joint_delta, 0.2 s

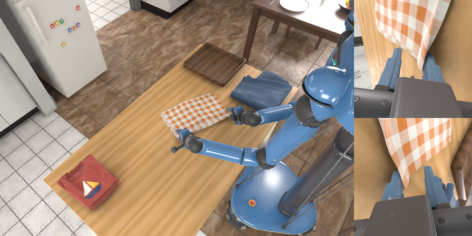R joints -55 0 95 -49 -86 -10, 439 5 34, 69 -32 -64, 58 -28 77, 36. L joints 25 3 92 40 -64 -147, 579 301 35, 70 -32 -64, -58 27 -77, 36. Torso joints 703. Base. Camera 94 893 1213, 38 -46 -80, -79 -62 -2

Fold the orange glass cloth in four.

R503501503500499494500 L498501504498498505500 B500500500
